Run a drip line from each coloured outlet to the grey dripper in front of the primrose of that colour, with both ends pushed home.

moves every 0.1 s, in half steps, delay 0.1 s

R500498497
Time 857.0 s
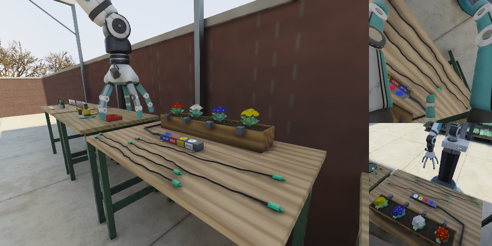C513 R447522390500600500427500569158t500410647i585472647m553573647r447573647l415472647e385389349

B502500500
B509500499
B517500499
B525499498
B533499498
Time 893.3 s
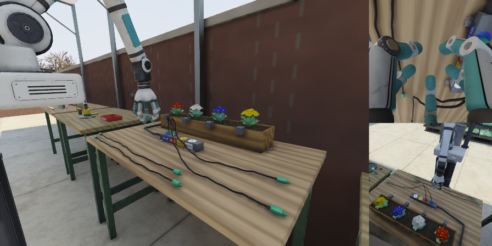C513 R450542453502600501600498504050t500467647i531490646m519527646r481526646l469490647e419392408

R493500455498464509500
R498500456498464509500
R502500457497462508500
R504502458498462506500
R503504455498462506500
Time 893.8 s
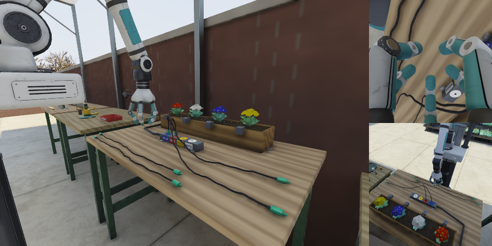C513 R449542442494600498592506538050t500467647i531490646m519527646r481526646l469490647e421391404

R506504455496464505500
R511504458498464503500
R512506459498462503500
R514508458496462502500
R516510457497462500500
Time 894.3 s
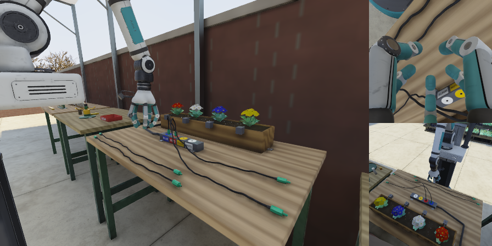C513 R451544430491599493573511568050t500467647i531490646m519527646r481526646l469490647e425391401

R520510460500464500500
R521510461500464500500
R524512461498462499500
R527514460498462499500
R527514460501464498500
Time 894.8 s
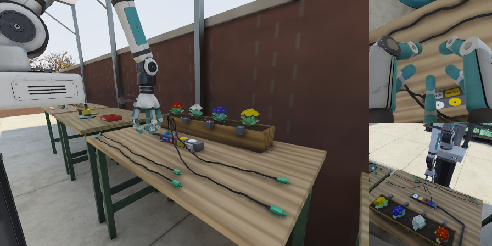C513 R457547420494599490543512589050t500467647i531490646m519527646r481526646l469490647e430392399

R530516460501464498500
R533516462501462498500
R534516463503462500500
R534518460503464500500
R536518462504464498500
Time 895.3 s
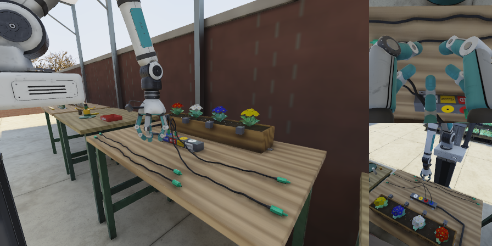C513 R466552409498600490509510599050t500467647i531490646m519527646r481526646l469490647e438395395

R536518462504462498500
R536518462503462500500
R534518463503464500500
R534518463503464500500
R533518462503462500500
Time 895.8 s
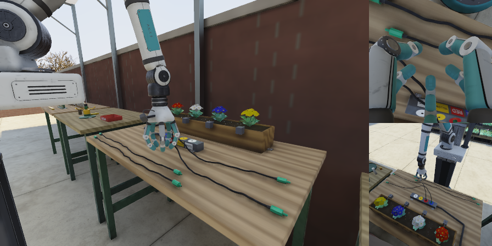C513 R476558399501600494474506596050t500467647i531490646m519527646r481526646l469490647e446400389

R534520463503462500500
R534522463503462500500
R533522465502464501500
R529524467500466500500
R526526472500468500500
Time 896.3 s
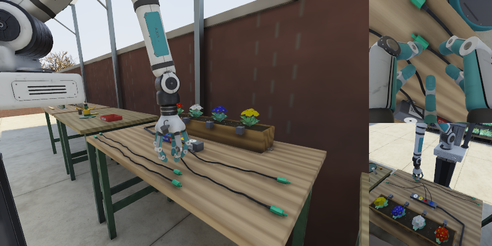C513 R486564390502600497442504581050t500467647i531490646m519527646r481526646l469490647e455406383

R516532482500476500500
R506534492500484497500
R498520499
R497504500
R498498499500500500500
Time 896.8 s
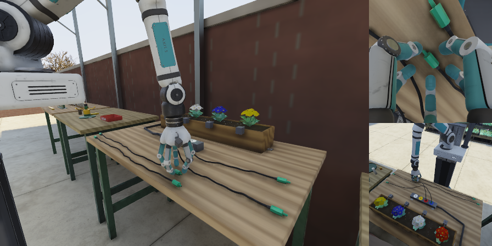C513 R489572386503600497429504570050t500467647i531490646m519527646r481526646l469490647e460411382

hold
hold
Rt500495499i497501501m502503500r497503500l503501501
Rt500491501
Rt500491501m503504500r497503500
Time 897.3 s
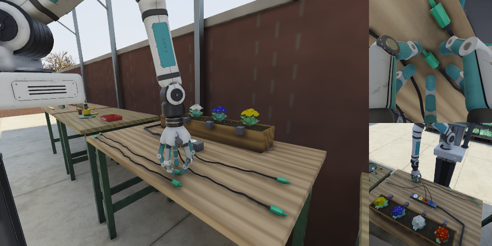C513 R489572386503600497429504570056t500463647i530490647m521528646r479528646l470491648e460411382

Rt500489501i497501500m503504500r497504500l503501500
Rt500491500i497501500m503504500r497504500l503501500
Rt500491500i497501500m503504500r497504500l503501500
Rt500491500i497501500r498503500l503501500
Rt500491499i497501500r499502500l503501500
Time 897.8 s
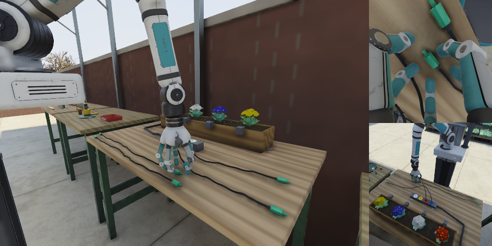C513 R489572386503600497429504570074t500449648i526492647m525534646r475533646l474492648e460411382

Rt500491499i497501500l503501500
Rt500491499i497501500l503501500
Ri497501500l503501500
Ri497501500l503501500
R497502500i497501500l503501500
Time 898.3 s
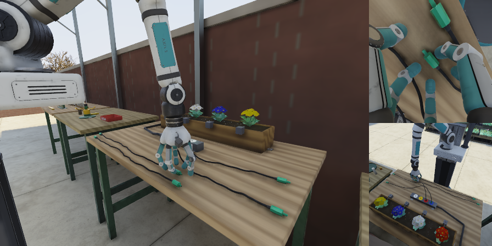C513 R489572386503600497429504570083t500437647i522493648m525535646r475534646l478493648e460411382

R492512507i497501500l503501500
R489520512500498500500i497501500l503501500
R490518510i497501500l503501500
R492512504i497501500l503501500
R494506501i497501500l503501500
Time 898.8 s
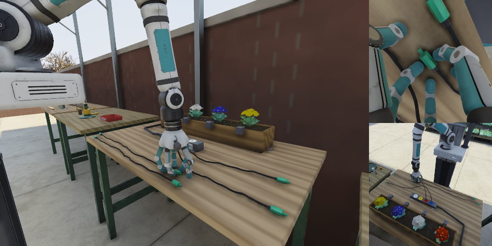C513 R488576389503600497428504570083t500437647i518494648m525534646r475534646l482494648e462415384

Ri497501500l503501500
Ri497501500m500501501r499501501l503501500
Ri497501500r499502501
Ri497501500m499502501
Rr498503501l502500500
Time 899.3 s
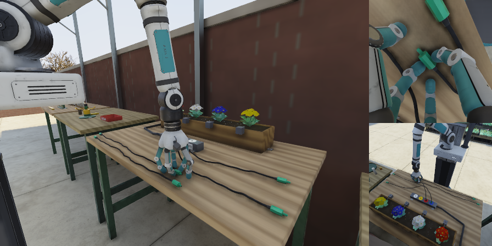C513 R487576389503600497428504570083t500437647i514495648m525535647r475535647l485495648e462415384

R498504499i497501500m500503501
hold
Rt500502500i496501498m499498500r501498500l504501498
R498504499497500498500t500506500m497494500r503495500
R497504500495500494500
R498504499493500492500t500505500r504496500
R500504497493500492500t500505500m497495500r505496500
